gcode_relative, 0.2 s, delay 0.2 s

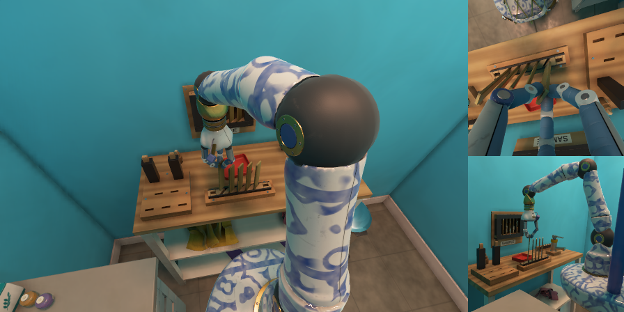R 453 101 196, -4 -3 -100, 70 71 -5, 4, tips 0 -13 147, 7 5 145, -6 5 145. Base. Camera 18 137 708, 66 -12 -74, -18 -98 0

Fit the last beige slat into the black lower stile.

G91 G1 X1.3 Y-0.9 Z-4.4 A-0.8 B1.1 C-0.5 S0.0
